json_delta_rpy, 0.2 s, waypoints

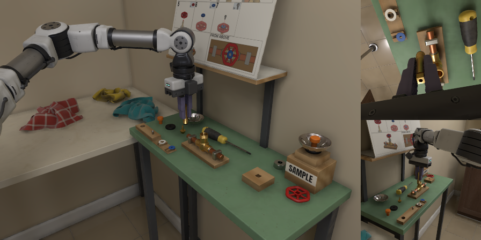R 765 -107 126, 0 0 -100, 97 -23 0, 11. Camera 161 -648 485, 66 62 -42, 67 -74 -4

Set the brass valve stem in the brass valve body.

{"arm": {"position": {"x": 4.0, "y": -48.6, "z": 2.0}, "rotation": {"roll": -0.1, "pitch": -0.1, "yaw": 0.0}, "grip": 0.00}}
